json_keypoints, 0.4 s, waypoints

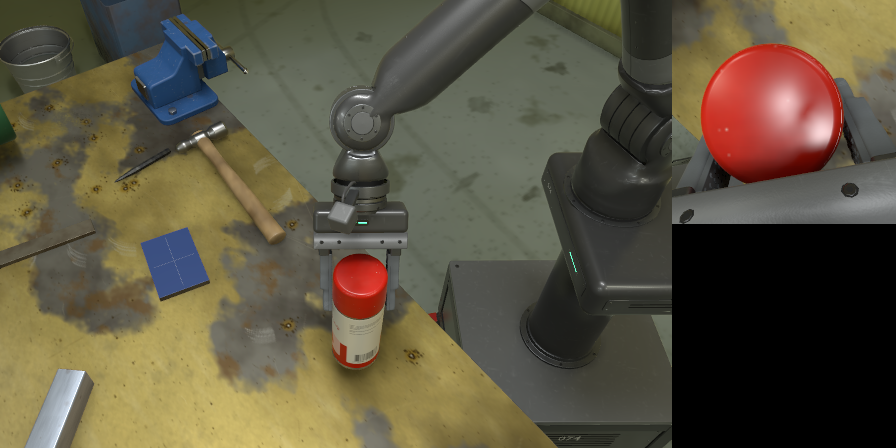R 537 354 153, 0 55 -84, 100 1 1, 67. Camera 568 769 791, 0 -64 -76, -100 1 0
{"arm": {"points": [536.8, 287.8, 253.9, 493.8, 353.3, 153.1, 580.4, 353.9, 153.8]}}

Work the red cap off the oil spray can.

{"arm": {"points": [454.1, 280.5, 253.8, 400.0, 333.9, 153.3, 474.1, 354.2, 153.6]}}
